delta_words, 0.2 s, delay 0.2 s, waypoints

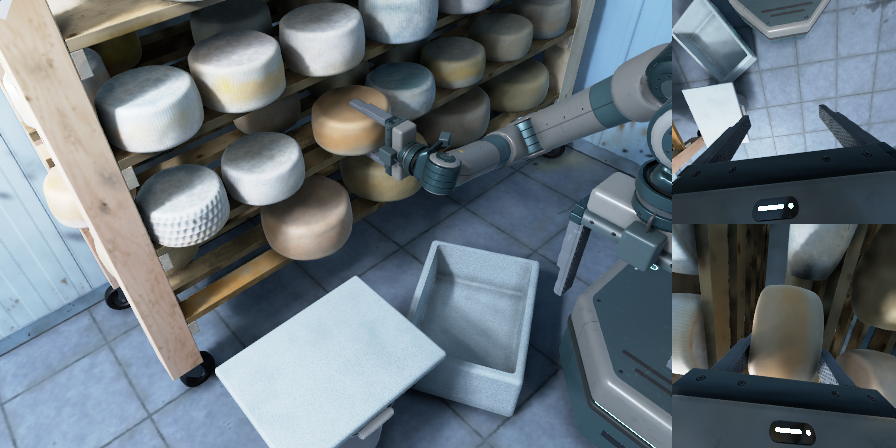R 0 671 1060, -63 -2 78, -1 100 1, 91. L 286 517 374, 0 100 0, 63 0 -78, 128. Camera 1271, -5 68 73, 100 7 0

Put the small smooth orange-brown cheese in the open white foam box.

R right 35 up 6 near 41 tipaway 1 tipleft 1 close 10 L right 1 near 1 tipaway 0
